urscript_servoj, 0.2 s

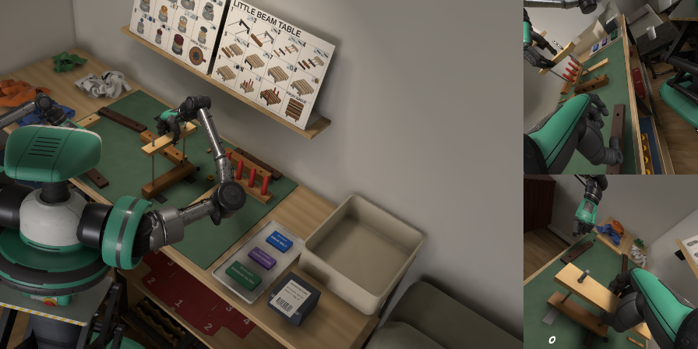R joints 96 50 -59 91 102 -82 -20, 548 -158 1052, -2 1 -100, 45 89 1, 32, tips 15 23 124, 21 70 125, 4 71 125, -12 70 122, -27 68 109. L joints 77 56 -55 104 108 -82 -48, 471 152 941, 0 0 -100, 5 100 0, 26, tips 16 -18 106, 16 -76 108, 6 -43 74, -10 -40 66, -21 -39 60. Torso joints 191. Base. Camera -834 -581 2232, 74 4 -67, 18 -97 14
servoj([1.6764, 0.8680, -1.0379, 1.5939, 1.7794, -1.4362, -0.3537]) # right
rq_move(169) # right
set_thumb([0.015, 0.023, 0.124]) # right
set_index([0.021, 0.070, 0.125]) # right
set_middle([0.004, 0.071, 0.125]) # right
set_ring([-0.012, 0.070, 0.122]) # right
set_little([-0.027, 0.068, 0.109]) # right
servoj([1.3448, 0.9698, -0.9607, 1.8183, 1.8821, -1.4390, -0.8302]) # left
rq_move(185) # left
set_thumb([0.016, -0.018, 0.106]) # left
set_index([0.016, -0.076, 0.108]) # left
set_middle([0.006, -0.043, 0.074]) # left
set_ring([-0.010, -0.040, 0.066]) # left
set_little([-0.021, -0.039, 0.060]) # left
set_torso([0.191])
set_base([0.000, 0.000, 0.0000])

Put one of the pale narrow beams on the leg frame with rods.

servoj([1.6156, 0.8911, -1.0452, 1.6293, 1.7571, -1.3847, -0.3676]) # right
rq_move(210) # right
set_thumb([0.015, 0.049, 0.116]) # right
set_index([0.021, 0.056, 0.121]) # right
set_middle([0.005, 0.064, 0.123]) # right
set_ring([-0.012, 0.066, 0.121]) # right
rq_move(184) # left
set_thumb([0.016, -0.017, 0.106]) # left
set_little([-0.021, -0.039, 0.059]) # left
set_base([0.000, 0.000, -0.0003])
